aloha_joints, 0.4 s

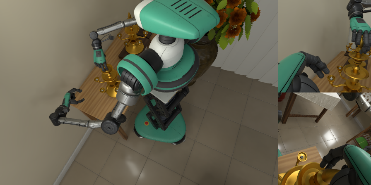R joints 74 -6 -85 53 110 -81 -85, 386 163 1064, 0 0 -100, -77 64 0, 38, tips 15 20 124, 24 73 125, 6 73 125, -10 41 66, -21 39 60. L joints -4 40 30 73 107 -96 -46, 349 422 1055, -9 -74 -67, -85 41 -34, 43, tips 15 -17 124, 24 -76 126, 7 -75 126, -10 -40 66, -21 -39 60. Torso joints 442. Base. Camera -317 461 2022, 36 -28 -89, -74 -67 -9
[-0.067, 0.705, 0.521, 1.279, 1.871, -1.677, -0.796, 0.45, 0.015, -0.017, 0.124, 0.024, -0.076, 0.126, 0.007, -0.075, 0.126, -0.010, -0.040, 0.066, -0.021, -0.039, 0.060, 1.292, -0.111, -1.484, 0.931, 1.924, -1.414, -1.482, 0.39, 0.015, 0.020, 0.124, 0.024, 0.073, 0.125, 0.006, 0.073, 0.125, -0.010, 0.041, 0.066, -0.021, 0.039, 0.060, 0.442, 0.000, 0.000, 0.000]

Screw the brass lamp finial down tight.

[-0.067, 0.705, 0.521, 1.279, 1.872, -1.677, -0.796, 0.45, 0.015, -0.017, 0.124, 0.024, -0.076, 0.126, 0.007, -0.075, 0.125, -0.010, -0.040, 0.066, -0.021, -0.039, 0.060, 1.292, -0.111, -1.485, 0.933, 1.924, -1.413, -1.479, 0.19, 0.015, 0.029, 0.124, 0.024, 0.066, 0.125, 0.006, 0.067, 0.125, -0.010, 0.041, 0.066, -0.021, 0.039, 0.060, 0.442, 0.000, 0.000, 0.000]
